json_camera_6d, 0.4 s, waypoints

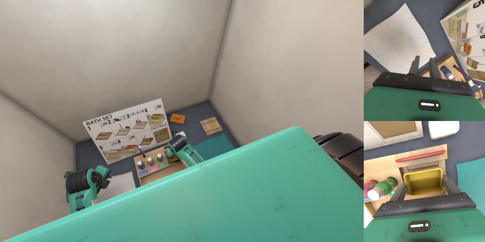R -31 190 857, -6 40 91, 92 -32 21, 91. L -355 281 689, -7 37 93, 39 -84 37, 26. Base. Head -21 57. Camera 888, 0 -54 -84
{"right": {"position": [-0.031, 0.190, 0.857], "rotation": [-0.376, -0.857, 0.353, 0.925, -0.320, 0.206], "gripper": 0.091}, "left": {"position": [-0.355, 0.281, 0.689], "rotation": [-0.917, -0.390, 0.085, 0.393, -0.843, 0.368], "gripper": 0.026}, "base": [0.000, 0.000, 0.000], "head": [-0.370, 0.994]}

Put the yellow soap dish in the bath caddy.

{"right": {"position": [-0.031, 0.193, 0.862], "rotation": [-0.383, -0.855, 0.349, 0.921, -0.325, 0.213], "gripper": 0.081}, "left": {"position": [-0.355, 0.281, 0.689], "rotation": [-0.917, -0.390, 0.085, 0.393, -0.843, 0.369], "gripper": 0.026}, "base": [0.000, 0.000, 0.000], "head": [-0.369, 0.994]}
